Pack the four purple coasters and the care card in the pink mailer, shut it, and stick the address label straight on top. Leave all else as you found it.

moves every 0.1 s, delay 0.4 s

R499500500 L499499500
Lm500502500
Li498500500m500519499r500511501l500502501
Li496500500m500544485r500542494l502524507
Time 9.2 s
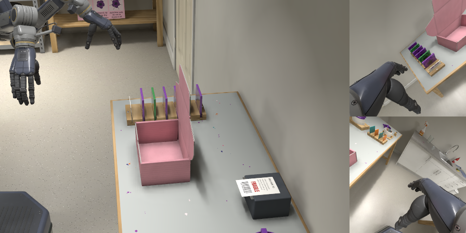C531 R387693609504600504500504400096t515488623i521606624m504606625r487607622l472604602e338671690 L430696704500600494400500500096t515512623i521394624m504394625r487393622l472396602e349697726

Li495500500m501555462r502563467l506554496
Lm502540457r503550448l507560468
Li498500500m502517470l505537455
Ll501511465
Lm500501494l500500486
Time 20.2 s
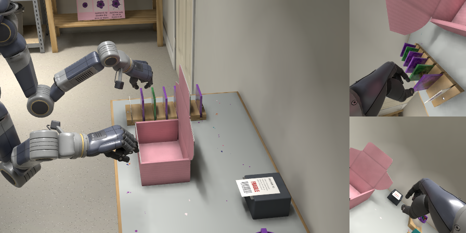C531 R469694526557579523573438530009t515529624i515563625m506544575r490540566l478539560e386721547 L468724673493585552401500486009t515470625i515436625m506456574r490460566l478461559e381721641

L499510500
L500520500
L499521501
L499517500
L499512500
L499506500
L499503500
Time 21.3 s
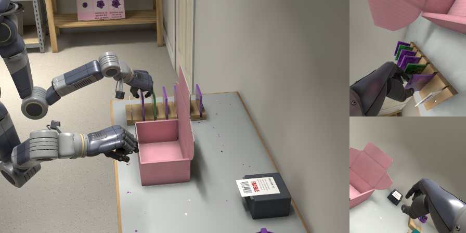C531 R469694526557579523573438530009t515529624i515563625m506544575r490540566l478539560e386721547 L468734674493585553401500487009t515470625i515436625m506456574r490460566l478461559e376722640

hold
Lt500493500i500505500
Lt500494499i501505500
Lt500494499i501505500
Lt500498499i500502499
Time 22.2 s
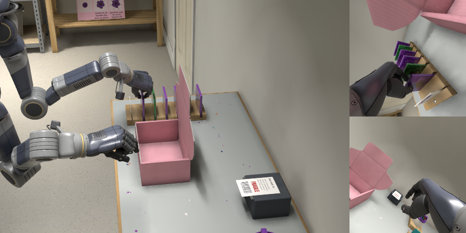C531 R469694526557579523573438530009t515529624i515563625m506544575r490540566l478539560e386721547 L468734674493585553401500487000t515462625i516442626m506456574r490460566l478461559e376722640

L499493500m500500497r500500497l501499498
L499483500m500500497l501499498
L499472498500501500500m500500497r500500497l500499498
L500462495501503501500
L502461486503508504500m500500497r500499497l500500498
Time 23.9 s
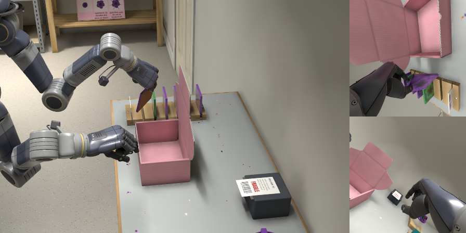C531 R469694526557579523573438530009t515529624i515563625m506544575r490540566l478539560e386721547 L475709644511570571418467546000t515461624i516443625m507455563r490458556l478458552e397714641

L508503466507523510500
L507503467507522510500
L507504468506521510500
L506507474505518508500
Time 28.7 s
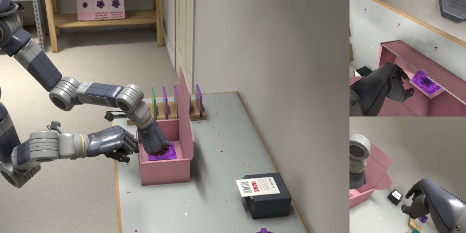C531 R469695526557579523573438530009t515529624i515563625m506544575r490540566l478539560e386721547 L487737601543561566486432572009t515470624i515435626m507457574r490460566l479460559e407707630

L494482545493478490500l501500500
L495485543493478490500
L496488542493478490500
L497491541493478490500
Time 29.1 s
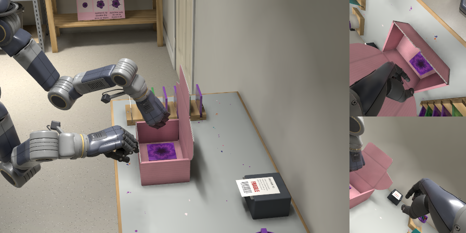C531 R469695526557579523573438530009t515529624i515563625m506544575r490540566l478539560e386721547 L484722622529564571452446569009t515471624i515436626m507457574r490460566l478461560e403710637

L498492541493478490500
L500494539493479490500
L502495537493479490500
L505497536493478490500
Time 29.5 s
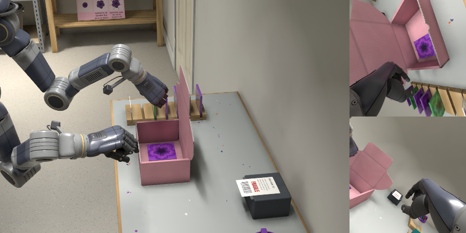C531 R469695526557579523573438530009t515529624i515563625m506544575r490540566l478539560e386721547 L483717639517569571427461556009t515471624i515436626m507457574r490460566l479461560e399713640

L507499536493478491500
L509501534493478491500
L510503533493479490500
L510508530494481491500
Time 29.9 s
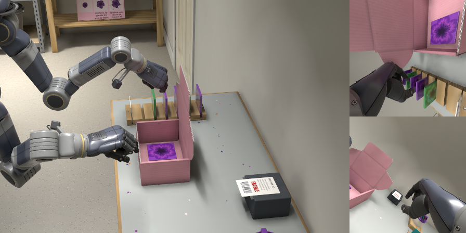C531 R469695526557579523573438530009t515529624i515563625m506544575r490540566l478539560e386721547 L483715658504576565406481528009t515471624i515436626m507457574r490460566l479461560e396714643

L509513525495483492500
L505516516497489495500
L501515508498495498500
L499509502
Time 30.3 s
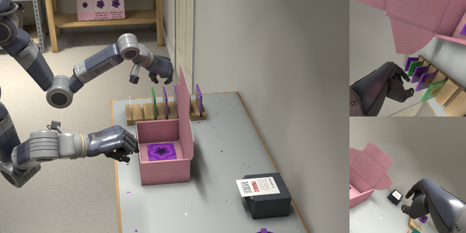C531 R469695526557579523573438530009t515529624i515563625m506544575r490540566l478539560e386721547 L488718672494583556400495497009t515471624i515436626m507457574r490460566l479461560e399712644

L499503500500500499500
hold
hold
L500509498501500500500
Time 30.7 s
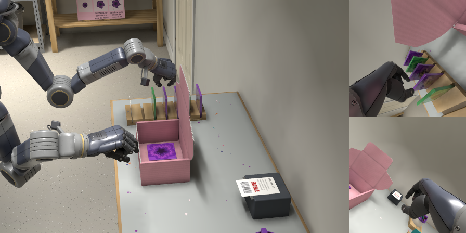C531 R469695526557579523573438530009t515529624i515563625m506544575r490540566l478539560e386721547 L489724677492585552401499486009t515471624i515436626m507457574r490460566l479461560e398713644

L500519497
L499521498
L499516500
L499511500500501500500
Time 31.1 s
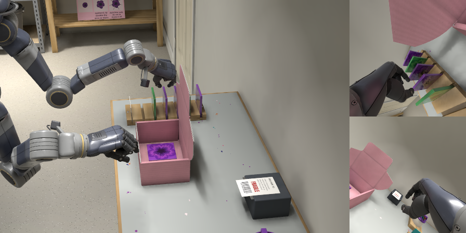C531 R469695526557579523573438530009t515529624i515563625m506544575r490540566l478539560e386721547 L490726676493585552401500486009t515471624i515436626m507457574r490460566l479461560e397713644

L499507500
hold
L499500500
hold
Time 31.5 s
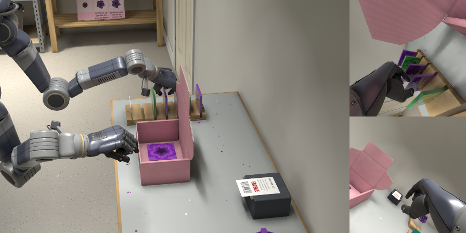C531 R469695526557579523573438530009t515529624i515563625m506544575r490540566l478539560e386721547 L490733676493585553401500487009t515471624i515436626m507457574r490460566l479461560e394715643

hold
Lt500495500i500506500
hold
Lt500495500i501506500
Lt500496500i501506500
Lt500496500i501506500
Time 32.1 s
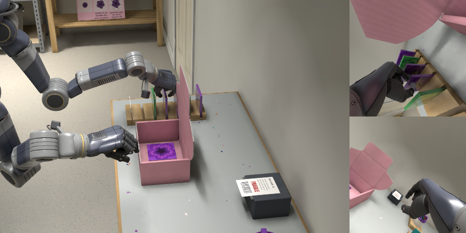C531 R469695526557579523573438530009t515529624i515563625m506544575r490540566l478539560e386721547 L490734676493585553401500487009t515470624i515436626m507457574r490460566l479461560e394715643

Lt500496500i501507499
Lt501497499i501505498
Lt501493497i501508497m500500498r500500498l500499498
Lt502488495i502511495m500500497r500500497l500500497
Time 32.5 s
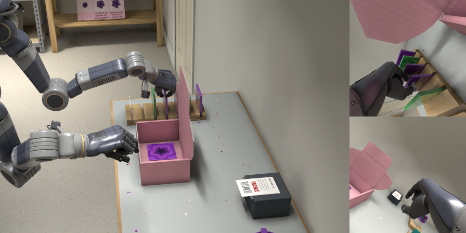C531 R469695526557579523573438530009t515529624i515563625m506544575r490540566l478539560e386721547 L490734676493585553401500487000t515465624i516442626m507457574r490460566l479461560e394715643

Lt501488496m500500497r500500497
L499493500i502511496m500500497r500500497l501500497
L499483499m500500497r500500497
L499471498501501500500m500500497r500500497l501499498
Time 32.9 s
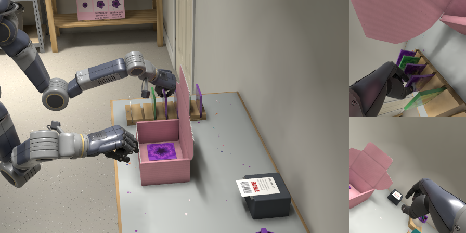C531 R469695526557579523573438530009t515529624i515563625m506544575r490540566l478539560e386721547 L490734676493585553401500487000t515464625i516445626m507457574r490460566l479461559e394715643

L499460495501503501500i502512496m500500497r500500497l500500498
L498455487503508502500
L495458475505516505500m500500497r500499497l500500498
L493466467507521507500
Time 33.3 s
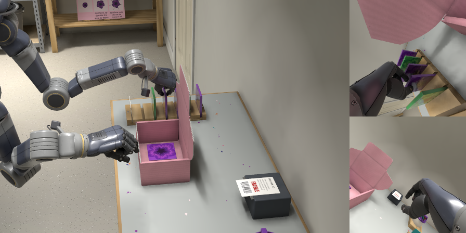C531 R469695526557579523573438530009t515529624i515563625m506544575r490540566l478539560e386721547 L490731676493585553401500487000t515463624i517445626m507457570r490460561l479461555e395714644

L492474465508523508500
L492484465508524509500m500499498r499499499l500499499
L493491464508524510500
L494496464508523511500
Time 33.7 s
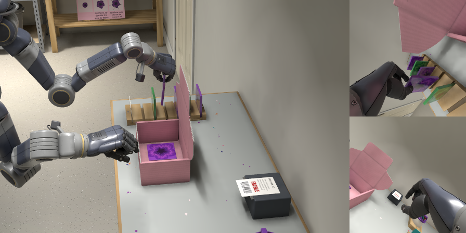C531 R469695526557579523573438530009t515529624i515563625m506544575r490540566l478539560e386721547 L489713670497582557400496501000t515463624i517445626m507457566r490460558l479460553e400711644

L496500464508522511500m500499499r500499499l500499499
L497503463509522511500
L497505463509523511500
L498505463508523511500
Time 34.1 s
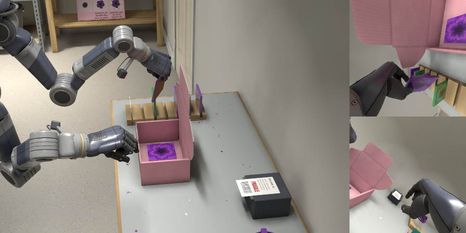C531 R469695526557579523573438530009t515529624i515563625m506544575r490540566l478539560e386721547 L487705655510575566408481535000t515463624i517445626m507456564r490458557l478459552e402710643

L498505463508522511500
L498507463509522511500
L498508463509522511500
L499509464508522511500
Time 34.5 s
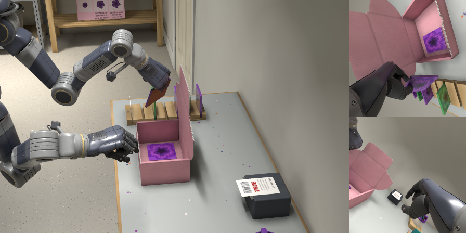C531 R469695526557579523573438530009t515529624i515563625m506544575r490540566l478539560e386721547 L486706638522568571430460560000t515463624i517445626m507455563r490458556l478458551e405708641

L499509466508521510500
L498510472507517508500
L498512481504512506500
L499509491502507503500
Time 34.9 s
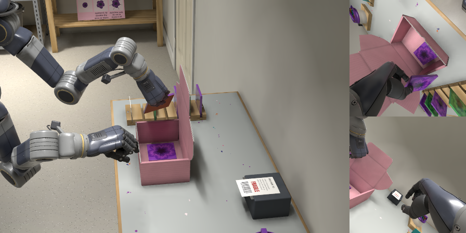C531 R469695526557579523573438530009t515529624i515563625m506544575r490540566l478539560e386721547 L486710622535563570462441571000t515463624i517445626m507455563r490458556l478458551e410705637

L499503497
hold
Lt502489496r500499500
hold
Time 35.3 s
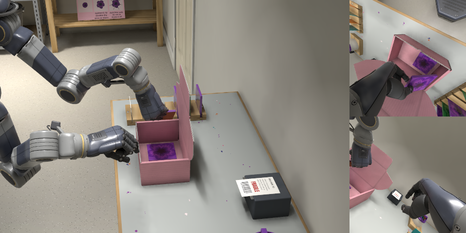C531 R469695526557579523573438530009t515529624i515563625m506544575r490540566l478539560e386721547 L486715608545561566491430571000t515463624i517445626m507455563r490458556l478458551e413702633

hold
hold
L499499501
hold
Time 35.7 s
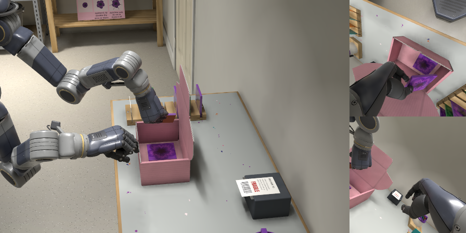C531 R469695526557579523573438530009t515529624i515563625m506544575r490540566l478539560e386721547 L486716608546561565491430571000t516464624i517445626m507455563r490457556l478458551e413702633

hold
L498509502
L498521502
L499532502
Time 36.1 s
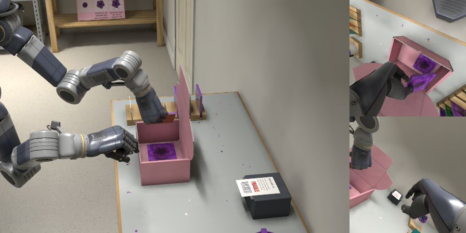C531 R469695526557579523573438530009t515529624i515563625m506544575r490540566l478539560e386721547 L487716608546561565491430571000t516464624i517445626m507455563r490457556l478458551e413702633

L500537503
L499535503
L499528502
L499521498499500500500
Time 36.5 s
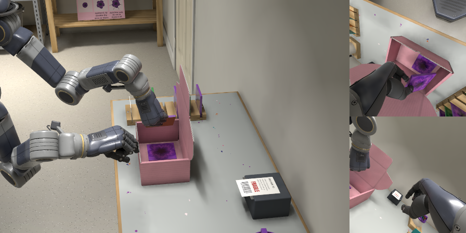C531 R469695526557579523573438530009t515529624i515563625m506544575r490540566l478539560e386721547 L486720609546561565491430571000t516464624i517445626m507455563r490457556l478458551e411704634

L499516494
L499515491500500500500
L500516489
L500516490
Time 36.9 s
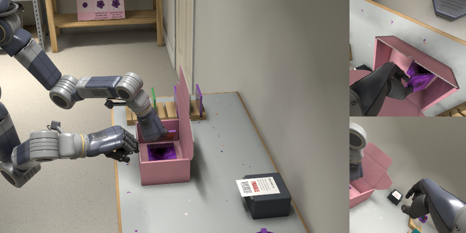C531 R469695526557579523573438530009t515529624i515563625m506544575r490540566l478539560e386721547 L487735610545561565491430571000t517464624i517445626m507455563r490457556l478458551e405709635

L500513493
L499508496
L499502499
hold
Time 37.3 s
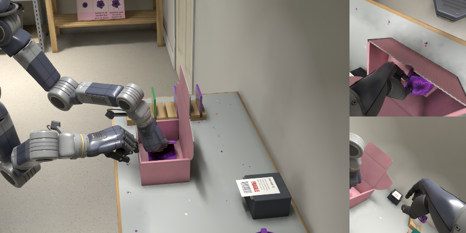C531 R469695526557579523573438530009t515529624i515563625m506544575r490540566l478539560e386721547 L487743606545561565491430571000t515463623i517445626m507455563r490457556l478458551e405709633

hold
L499500501t502495499i500507498
L499501501t500501500i500501500
L499502501t500502500i500499500
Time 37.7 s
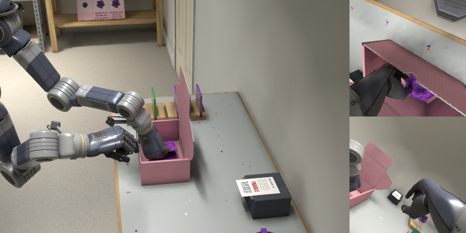C531 R469695526557579523573438530009t515529624i515563625m506544575r490540566l478539560e386721547 L487747604545560565491430571000t514463623i517445626m507455563r490457556l478458551e404709632

L499502501t500503500i500498500
L499501501t500503500i500497499
L499501500t501506500i499492499m500500502r500501502l500501501
Li498492499m500503504r500500504l501503503
L499500499t501502501i498494499m500500505r500501504l501502505
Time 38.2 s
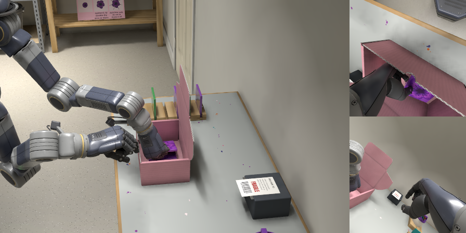C531 R469695526557579523573438530009t515529624i515563625m506544575r490540566l478539560e386721547 L487748604545561565491430571001t514465624i517443627m507455563r490457556l478458551e404709632

L500500495m500502505r500503504
L500499492i499499499m500500507r500502504l500500502
L500498491i499500499r500501505l500500502
L500497492i499502500
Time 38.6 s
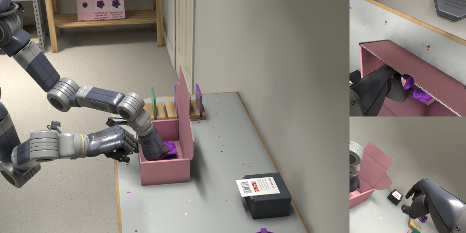C531 R469695526557579523573438530009t515529624i515563625m506544575r490540566l478539560e386721547 L487749604545561565491430571010t514471624i516434626m507457566r490457559l478461553e404709632

L500491496i500503500m499499502l500500502
L499483500i500503500
L498473503499499499500i500504500l501500502
L498465507498496498500
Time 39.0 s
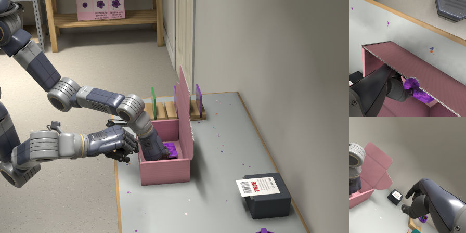C531 R469695526557579523573438530009t515529624i515563625m506544575r490540566l478539560e386721547 L488749601545561565491430571011t515470625i515432625m507457572r490460563l478461556e405708631

L497461518496490496500
L496461530494485493500i500503500
L495467538492481491500i500502500
L494475542491479490500t500501500i499500500
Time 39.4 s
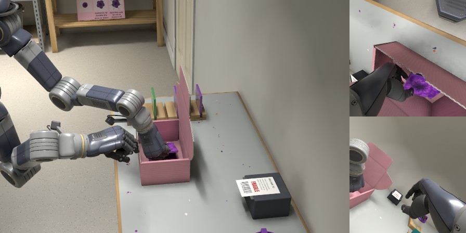C531 R469695526557579523573438530009t515529624i515563625m506544575r490540566l478539560e386721547 L488742600545561565490431572010t515470625i515434625m506456574r490460566l478461558e407707631

L494481543492479490500i500499500
L495484542492479490500
L496486542491478489500
L496488542491478489500
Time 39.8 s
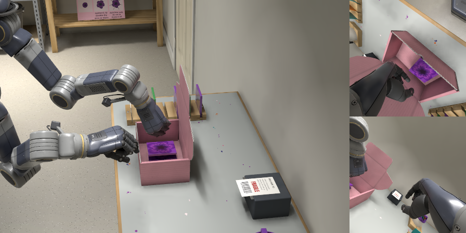C531 R469695526557579523573438530009t515529624i515563625m506544575r490540566l478539560e386721547 L486724614536564568465442573008t515470625i515437625m506456574r490460566l479461559e404709636

L497489542492479490500
L499490542492479490500
L502491541492478490500
L504491541492478490500
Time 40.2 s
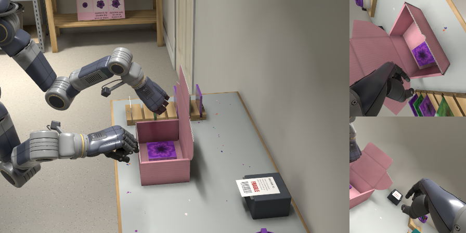C531 R469695526557579523573438530009t515529624i515563625m506544575r490540566l478539560e386721547 L484718633524569569433460563010t514471625i515436625m506456574r490460566l479461559e398713640

L509493541492478491500
L515497540492478492500
L521502539493477492500
L526507536494477492500
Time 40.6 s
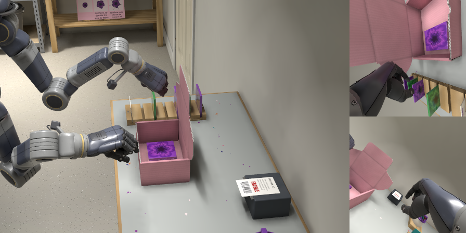C531 R469695526557579523573438530009t515529624i515563625m506544575r490540566l478539560e386721547 L484714651512575565411479541010t514471625i515436625m506456574r490460566l479461559e396714643

L527513530495480494500
L524518523496483495500
L515520514498489497500
L507518505500496499500
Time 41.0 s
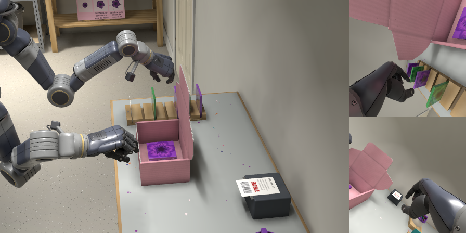C531 R469695526557579523573438530009t515529624i515563625m506544575r490540566l478539560e386721547 L490713667501581559401492513010t514471625i515436625m506456574r490460566l479461559e400711645

L502510501
L499503499500500499500
hold
hold
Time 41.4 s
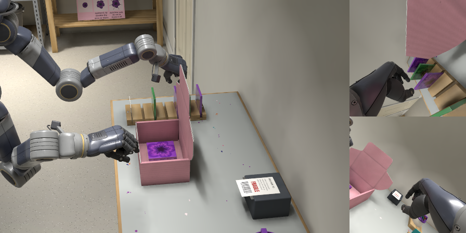C531 R469695526557579523573438530009t515529624i515563625m506544575r490540566l478539560e386721547 L500721678492585552401499487010t514471625i515436625m506456574r490460566l479461559e407707645

hold
hold
hold
L499499499
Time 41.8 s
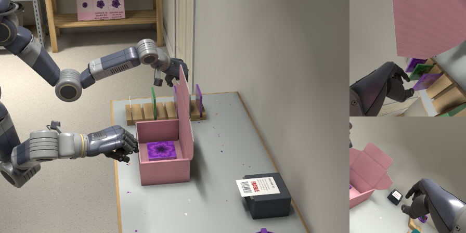C531 R469695526557579523573438530009t515529624i515563625m506544575r490540566l478539560e386721547 L500724678493585552401500486010t514471625i515436625m506456574r490460566l479461559e406707645

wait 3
L499509500
L500519499500501500500
L499521500
L499517500
L499511500
L499506500
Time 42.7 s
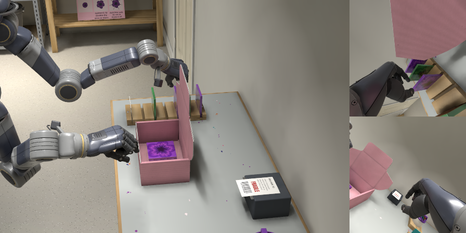C531 R469695526557579523573438530009t515529624i515563625m506544575r490540566l478539560e386721547 L501725678493585552401500486010t514471625i515436625m506456574r490460566l479461559e406707645

hold
hold
L499500499
hold
